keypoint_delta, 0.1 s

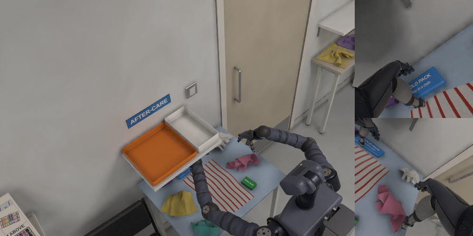R 220 1598 1280, 0 100 0, -64 0 77, 96, tips 15 -12 123, 21 106 124, 4 106 125, -13 107 122, -28 104 102. L -163 1707 1244, -10 99 12, 63 16 -76, 86, tips 15 4 124, 21 -97 125, 4 -97 125, -12 -98 121, -28 -98 105. Base. Camera 1763, -9 71 70, 99 13 0

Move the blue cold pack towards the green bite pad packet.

R500500500 L499502503497499501502502495t500500500m500500500r500499500 B500500500
